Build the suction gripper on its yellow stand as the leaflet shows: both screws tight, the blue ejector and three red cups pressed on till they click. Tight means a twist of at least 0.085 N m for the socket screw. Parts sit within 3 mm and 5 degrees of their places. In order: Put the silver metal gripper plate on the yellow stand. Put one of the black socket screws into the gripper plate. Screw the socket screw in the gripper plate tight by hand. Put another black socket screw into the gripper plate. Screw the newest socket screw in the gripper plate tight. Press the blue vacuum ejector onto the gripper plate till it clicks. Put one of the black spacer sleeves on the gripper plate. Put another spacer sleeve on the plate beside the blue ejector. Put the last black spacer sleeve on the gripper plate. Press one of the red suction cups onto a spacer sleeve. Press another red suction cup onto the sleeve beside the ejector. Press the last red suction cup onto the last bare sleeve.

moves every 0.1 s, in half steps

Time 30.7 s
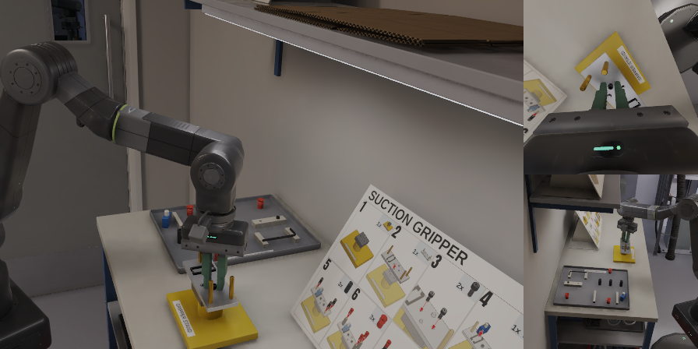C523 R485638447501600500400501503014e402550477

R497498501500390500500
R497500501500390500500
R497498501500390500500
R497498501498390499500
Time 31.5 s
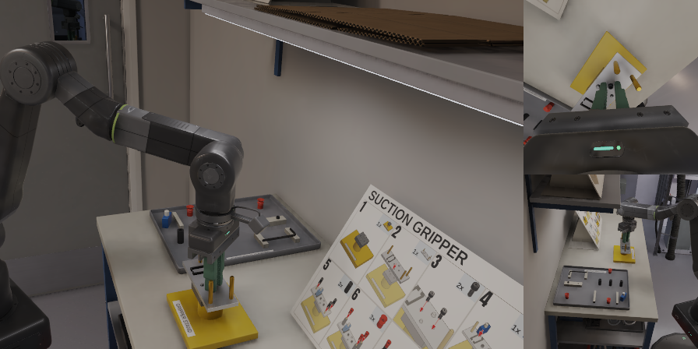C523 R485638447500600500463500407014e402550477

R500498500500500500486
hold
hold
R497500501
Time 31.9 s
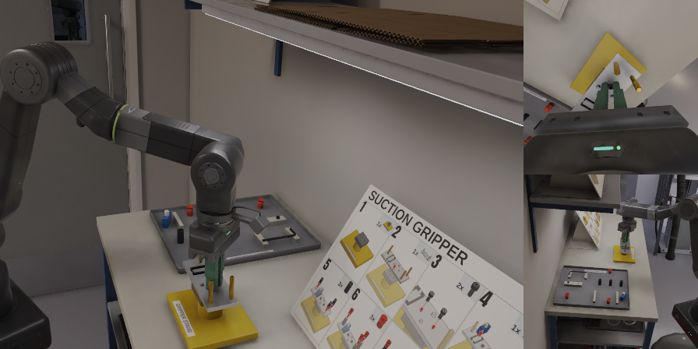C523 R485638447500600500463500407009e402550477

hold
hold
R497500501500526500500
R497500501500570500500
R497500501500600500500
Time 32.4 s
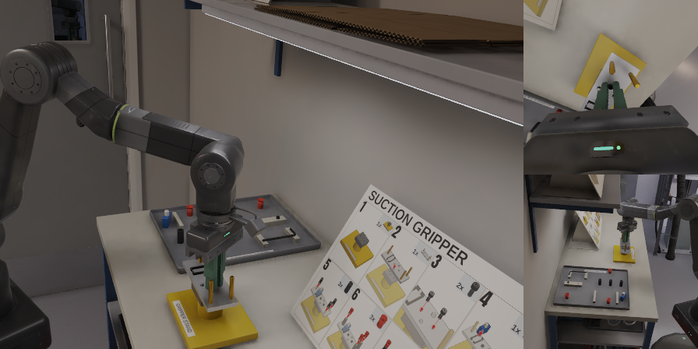C523 R485638447500600500442500419009e402550477

R497500501500608500500
R497500501501610498500
R497500501501612498500
R497500501502610501500
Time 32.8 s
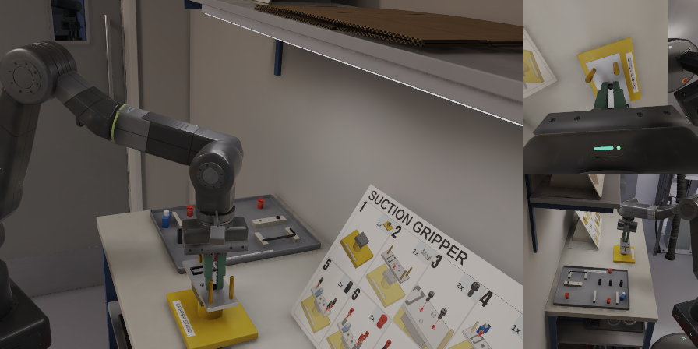C523 R485638447501600500401501488009e401550477

R497500501502610501500
R497500501500610500500
R497500501500610500500
R497500501500612500500
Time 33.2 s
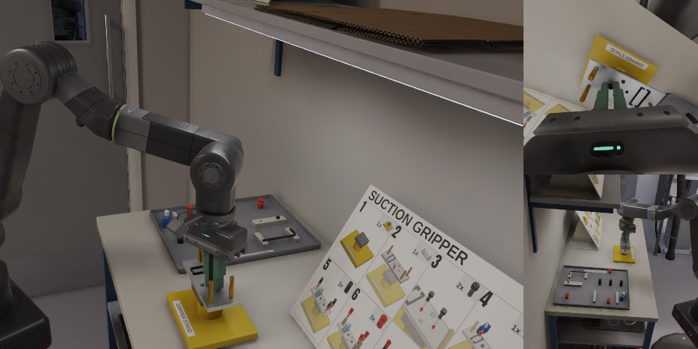C523 R485638447500600500418501557009e402550477

R497500501500612500500
R497500501502610501500
R497500501503610499500
R497500501501610498500
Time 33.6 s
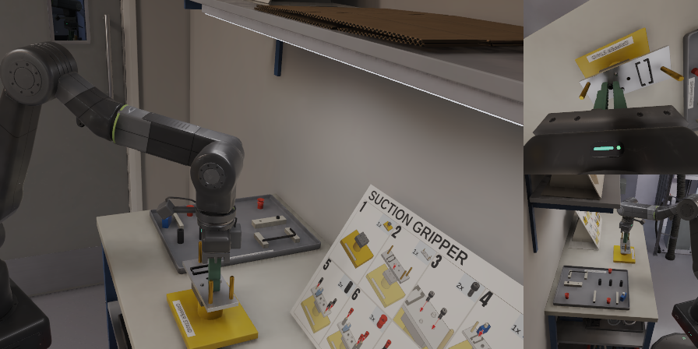C523 R485638447500600500498500600009e402550477

R497500501500610500500
R497500501500610500500
R497500501500612500500
R497500501502612501500
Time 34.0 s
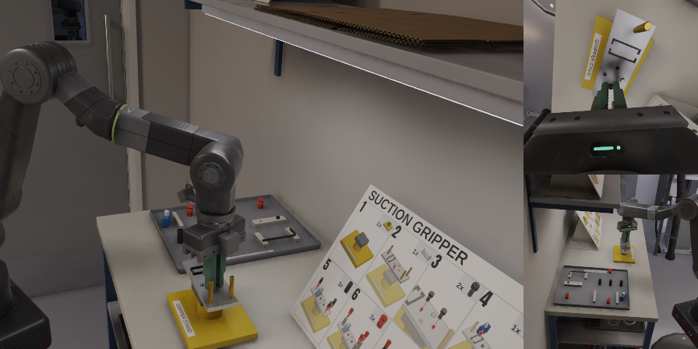C523 R485638447500600500573500568009e402550477

R497500501502610501500
R497500501500610500500
R497500501500610500500
R497500501501610498500
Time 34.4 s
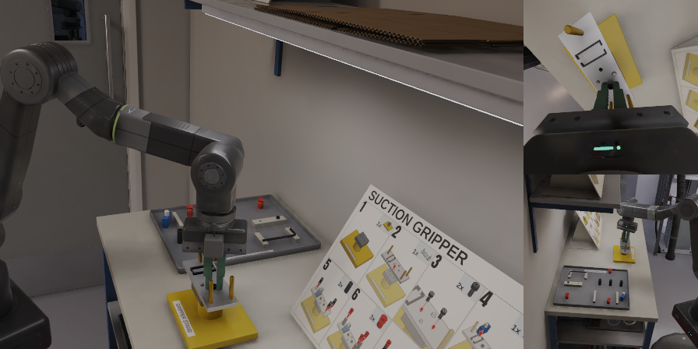C523 R485638447500600500600500502009e402550477

R497500501501610498500
R497500501500612500500
R497498501500612500500
R497498501500610500500
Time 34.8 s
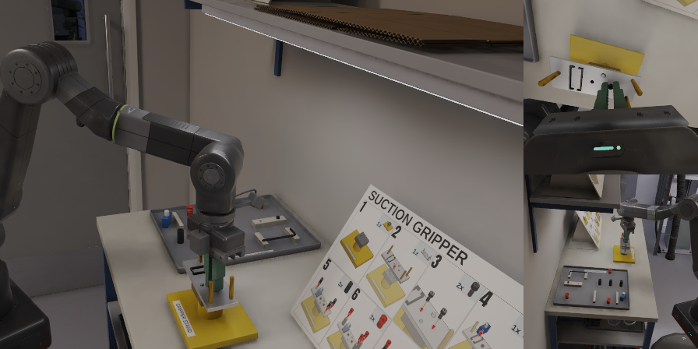C523 R485638447500600500560500420009e402550477

R497498501500610500500
R497498501500586500500
R497498501500542500500
hold
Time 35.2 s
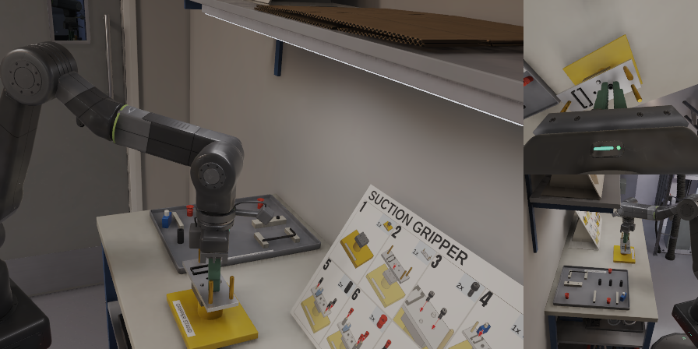C523 R485638447500600500506500400009e402550477

hold
R497498501500498500510
R497498501500500500505
hold
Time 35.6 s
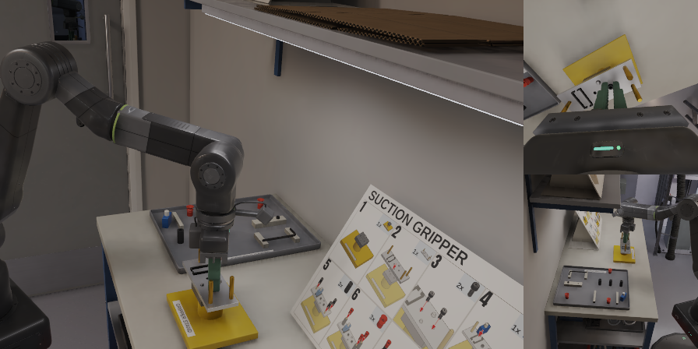C523 R485638447500600499505499400017e402550477

hold
hold
hold
R497500501500492500500
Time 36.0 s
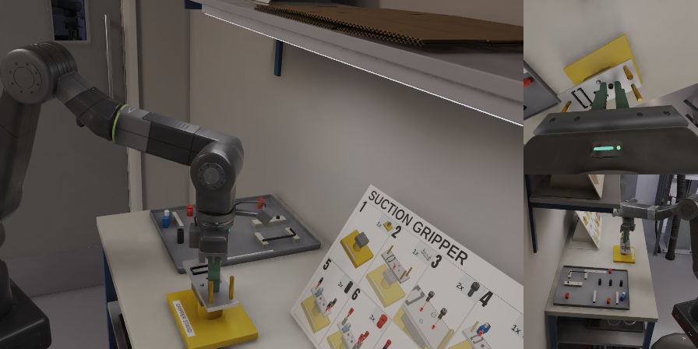C523 R485638447500600500505500400014e402550477

R497500501500452500500
R498498499500412500500
R498498499500394500500
R497498501500390500500
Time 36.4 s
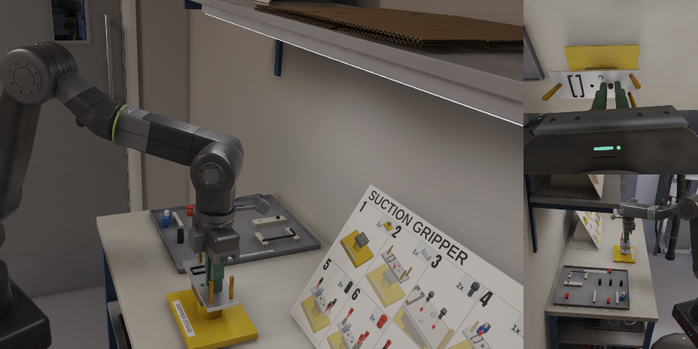C523 R485638447500600500556500417014e402550477

R497498501500388500500
R499498502500388500500
R499500502500390500500
R497500501500390500500
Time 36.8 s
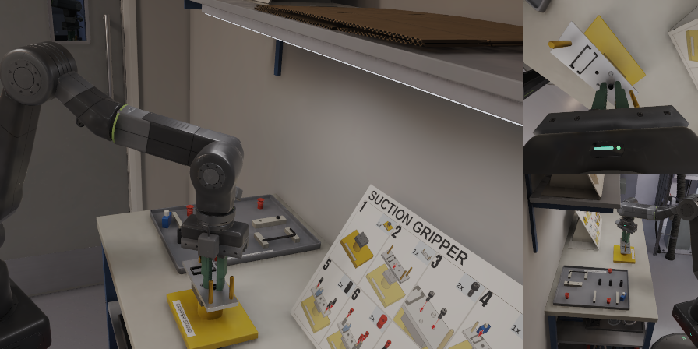C523 R485638447500600500597500476014e402550477

R497498501500390500500
R498498499500390500500
R498498499498390499500
R497498501498388499500
